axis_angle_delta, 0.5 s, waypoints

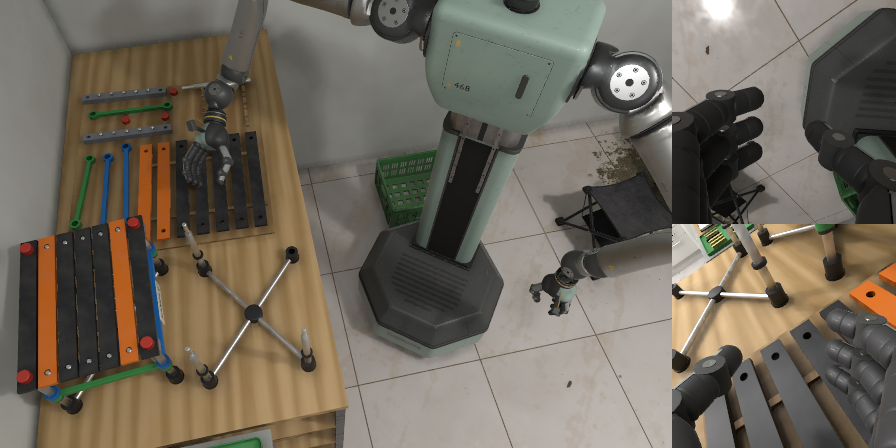R 412 -595 958, 86 33 -39, 22 -93 -31, 61, tips 0 -40 145, 23 38 146, 0 38 146, -23 38 147. L 153 355 609, 0 0 -100, 0 -100 0, 30, tips 0 25 145, 23 -23 146, 0 -23 146, -23 -23 146. Base. Camera 1013 83 2050, -48 -24 -84, -45 89 0

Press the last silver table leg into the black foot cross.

right position: -13.0 -7.6 0.0; rotation: 0.21 0.91 -0.36 32.7; gripper: 6.3; thumb: 0.0 -0.1 0.0; index: 0.0 0.1 0.0; middle: 0.0 0.1 0.0; ring: 0.0 0.1 0.0
left position: 0.0 0.0 0.0; rotation: 0.37 0.92 -0.09 0.3; thumb: 0.0 0.0 -0.1; index: 0.0 0.0 0.0; middle: 0.0 0.0 0.0; ring: 0.0 0.0 0.0
base: 0.0 0.0 0.0
